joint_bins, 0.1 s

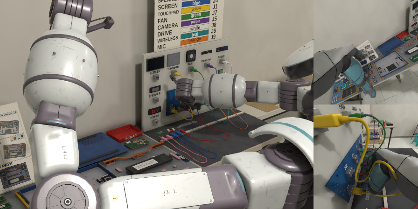R joints 109 33 -86 64 32 -87 146, 1019 -375 76, 58 -9 -81, -14 -99 1, 6, tips 26 39 133, 26 76 135, 9 54 92. L joints 129 77 -55 110 86 -98 30, 609 462 482, 0 0 -100, -100 0 0, 119, tips 21 14 152, 30 -130 154, 6 -130 154. Torso joints 380. Base. Camera -397 959 887, 72 -58 -38, -63 -78 1

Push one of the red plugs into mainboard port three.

127 129 128 130 128 131 127 6 128 129 128 128 128 128 128 128 128 128 128 128 128 128 128 128 255 128 128 128 128 128 128 128 128 128 128 128 128 128
